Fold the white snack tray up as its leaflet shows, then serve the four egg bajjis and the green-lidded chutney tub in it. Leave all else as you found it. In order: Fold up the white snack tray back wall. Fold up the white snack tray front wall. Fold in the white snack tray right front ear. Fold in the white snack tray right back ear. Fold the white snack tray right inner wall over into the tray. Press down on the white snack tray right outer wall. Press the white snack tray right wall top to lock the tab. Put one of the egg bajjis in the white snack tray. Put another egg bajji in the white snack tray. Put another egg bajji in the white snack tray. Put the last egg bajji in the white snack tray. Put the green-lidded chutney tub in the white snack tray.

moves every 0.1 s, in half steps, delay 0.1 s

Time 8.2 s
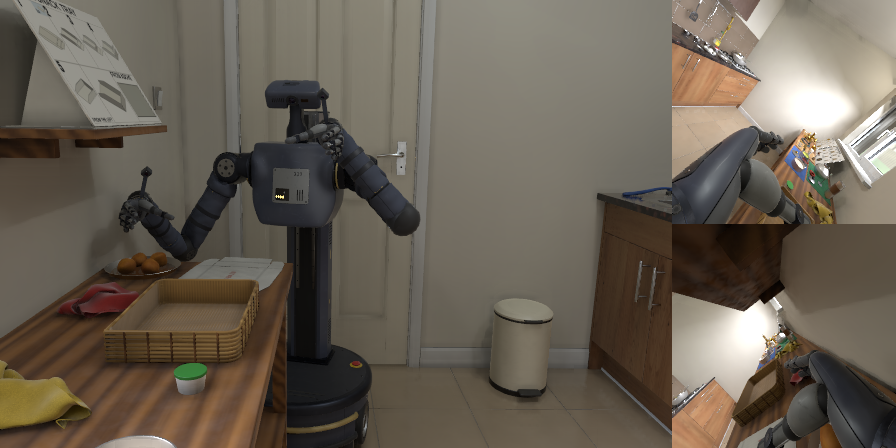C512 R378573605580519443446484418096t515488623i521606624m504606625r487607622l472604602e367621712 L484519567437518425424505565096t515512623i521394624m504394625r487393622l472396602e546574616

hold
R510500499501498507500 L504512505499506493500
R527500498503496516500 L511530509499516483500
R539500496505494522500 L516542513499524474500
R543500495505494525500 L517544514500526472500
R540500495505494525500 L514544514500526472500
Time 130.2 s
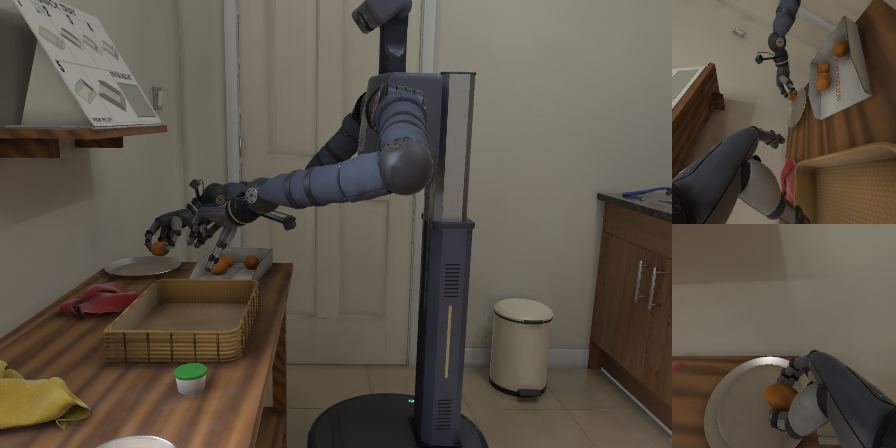C512 R375596623480577440403493523034t515522624i523570625m506573625r490540560l479540554e475562693 L428580537444582493547525415096t515512623i524395624m506394626r490460567l479461560e530526478

R505430509
R504458505
R501486502r499501499l500501498
R500498500
hold
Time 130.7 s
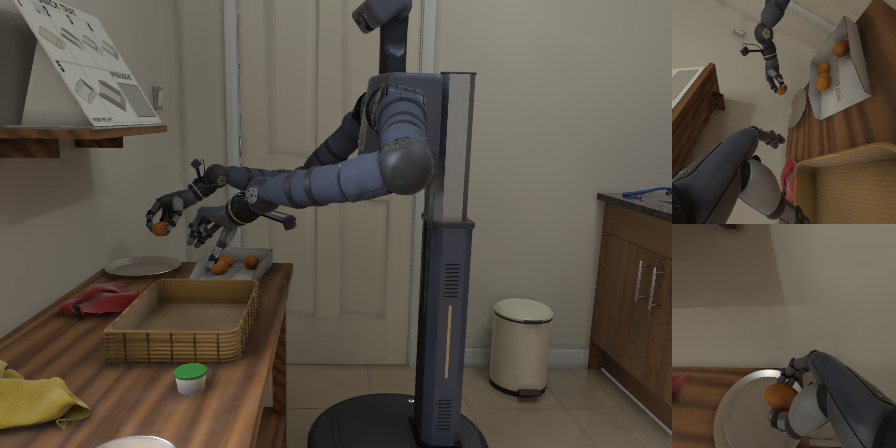C512 R376584625480578440403493523034t515522624i523570625m506573625r490541557l478541552e473558698 L428580537444582493547525415096t515512623i524395624m506394626r490460567l479461560e530526478

Ri500494499r500501499
hold
hold
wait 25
Ri499493499m500492498r500501500
hold
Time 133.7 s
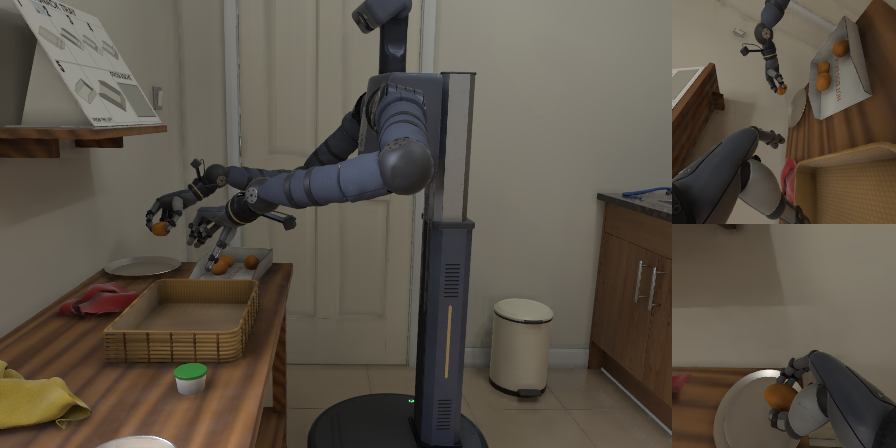C512 R376584625480577440403493523034t515522624i524570625m506573625r490542556l478541551e473558698 L428580537444582493547524415096t515512623i524395624m506394626r490460567l479461560e530526478

hold
hold
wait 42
R504500499501498502500
R526500491503490503500t501513498m500492497
R553500482504480507500
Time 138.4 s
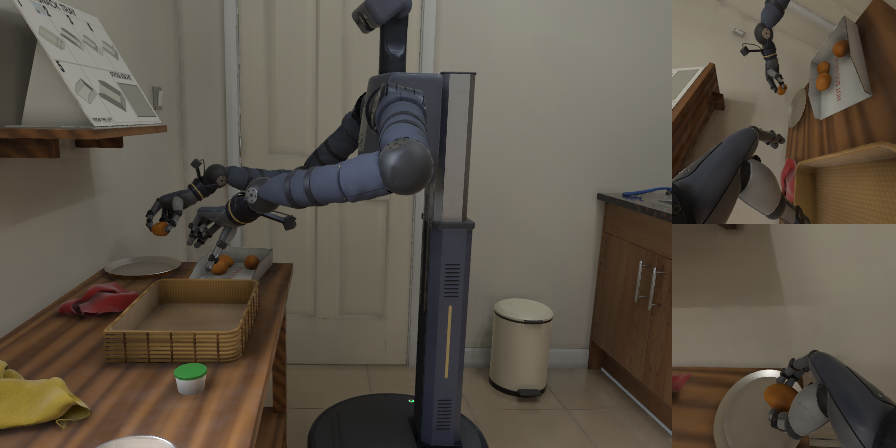C512 R376584625480578440403493522034t515522624i524570625m506573625r490543556l478541551e473558698 L428580537444582493547524415096t515512623i524395624m506394626r490460567l479461560e530526478

R572502477505472509500
R579500473505468509500
R583502472506468510500
R583502472506468510500e518490537
R582502470506466508500
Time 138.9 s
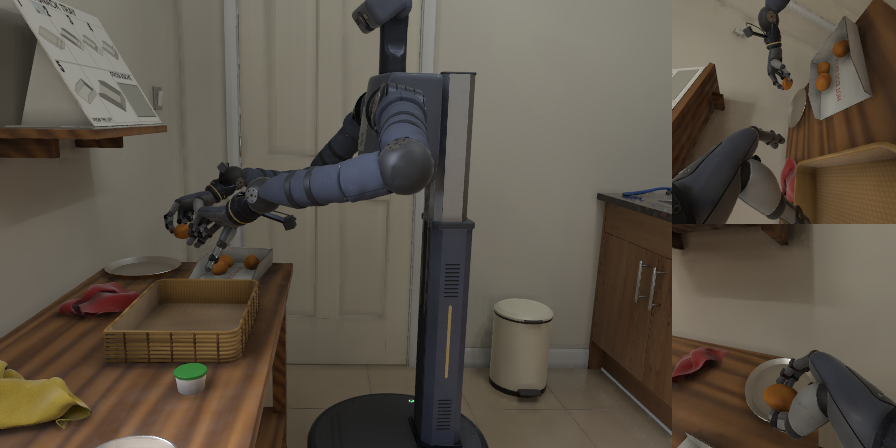C512 R395584618489579440401484498035t515521624i524569625m506572624r490543556l478541551e480559706 L428580537444582493547525415096t515512623i524395624m506394626r490460567l479461560e530526478

R582500470506466508500
R583500472506466510500
R583502472506466510500
R582502470505466509500
R582502470505468509500 L502500496500498500500t500491501i500507501m500504499
